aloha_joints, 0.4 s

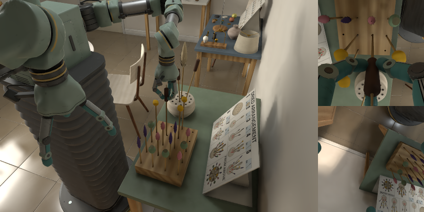R joints 118 53 -92 107 -115 131 100, 431 -282 498, 0 0 -100, 0 100 0, 142, tips 0 -82 147, 71 41 147, -71 41 147. L joints 98 38 -102 113 -115 91 -95, 458 145 301, 2 -7 -100, -80 -60 2, 13, tips 0 16 145, 11 -7 144, -12 -7 144. Torso joints 480. Base. Camera 761 -485 862, -36 66 -66, 89 45 -4
[1.712, 0.664, -1.787, 1.980, -2.000, 1.588, -1.662, 0.09, 0.000, 0.016, 0.145, 0.011, -0.007, 0.144, -0.012, -0.007, 0.144, 2.059, 0.924, -1.612, 1.874, -2.007, 2.279, 1.737, 1.00, 0.000, -0.082, 0.147, 0.071, 0.041, 0.147, -0.071, 0.041, 0.147, 0.480, 0.000, 0.000, 0.000]

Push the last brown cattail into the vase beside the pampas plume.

[1.788, 0.910, -1.744, 2.185, -1.989, 1.616, -1.574, 0.00, 0.000, 0.008, 0.141, 0.001, -0.001, 0.139, -0.001, -0.001, 0.138, 2.059, 0.924, -1.611, 1.875, -2.007, 2.280, 1.738, 1.00, 0.000, -0.082, 0.147, 0.071, 0.041, 0.147, -0.071, 0.041, 0.147, 0.480, 0.000, 0.000, 0.000]
